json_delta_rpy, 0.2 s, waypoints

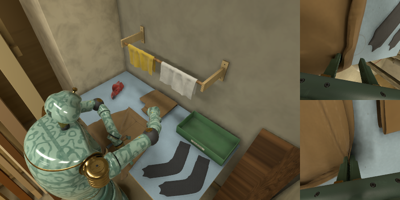R 574 -74 24, 0 -1 -100, 100 -1 0, 4. L 274 -137 33, 0 -57 -82, 0 -82 57, 45. Base. Camera 0 -649 1158, 49 52 -70, 71 -70 -2

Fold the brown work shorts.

{"right": {"position": {"x": 0.3, "y": -0.1, "z": -0.1}, "grip": 0.05}, "left": {"position": {"x": 0.2, "y": -2.7, "z": -0.5}, "rotation": {"roll": -0.1, "pitch": 0.0, "yaw": 0.0}}, "base": {"forward": -0.1, "left": -0.1, "turn_left": 0.0}}
